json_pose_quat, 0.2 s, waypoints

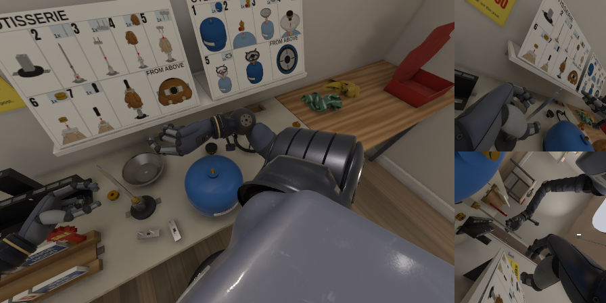R 417 -214 314, 96 27 0, -27 96 0, 34, tips 14 22 125, 24 71 125, 6 72 125, -10 40 66, -21 39 60. L 482 -7 222, -40 -87 -27, -91 42 1, 37, tips 15 -21 125, 24 -73 126, 6 -73 125, -10 -40 66, -21 -39 59. Base. Head -55 53. Camera 93 -61 653, 35 -49 -80, -82 -57 0
{"right": {"position": [0.417, -0.214, 0.314], "rotation": [0.700, -0.096, 0.701, 0.097], "gripper": 0.034, "thumb": [0.014, 0.022, 0.125], "index": [0.024, 0.071, 0.125], "middle": [0.006, 0.072, 0.125], "ring": [-0.010, 0.040, 0.066], "little": [-0.021, 0.039, 0.060]}, "left": {"position": [0.482, -0.007, 0.222], "rotation": [0.509, 0.433, -0.670, 0.323], "gripper": 0.037, "thumb": [0.015, -0.021, 0.125], "index": [0.024, -0.073, 0.126], "middle": [0.006, -0.073, 0.125], "ring": [-0.010, -0.040, 0.066], "little": [-0.021, -0.039, 0.059]}, "base": [0.000, 0.000, 0.000], "head": [-0.960, 0.924]}

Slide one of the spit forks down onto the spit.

{"right": {"position": [0.416, -0.214, 0.314], "thumb": [0.015, 0.022, 0.125]}, "left": {"position": [0.470, -0.003, 0.212], "rotation": [0.459, 0.426, -0.725, 0.287], "gripper": 0.040, "thumb": [0.015, -0.020, 0.125], "index": [0.024, -0.075, 0.126], "middle": [0.006, -0.074, 0.125]}}
